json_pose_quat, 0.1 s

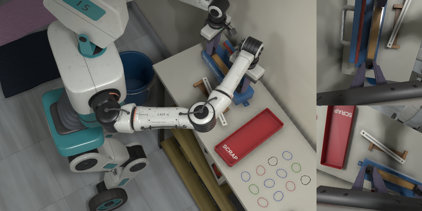R 572 -225 87, 0 0 -100, -39 92 0, 25. L 544 -19 86, 0 0 -100, -91 -42 0, 25. Base. Camera -54 -969 1620, 17 45 -88, 93 -37 -1
{"right": {"position": [0.572, -0.225, 0.087], "rotation": [0.001, 0.199, -0.980, 0.001], "gripper": 0.025}, "left": {"position": [0.544, -0.019, 0.086], "rotation": [0.001, -0.844, 0.536, 0.001], "gripper": 0.025}, "base": [0.000, 0.000, 0.000]}

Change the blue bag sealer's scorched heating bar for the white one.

{"right": {"position": [0.572, -0.225, 0.090], "rotation": [0.001, 0.197, -0.980, 0.001], "gripper": 0.000}, "left": {"position": [0.544, -0.020, 0.089], "rotation": [0.001, -0.844, 0.537, -0.001], "gripper": 0.000}}
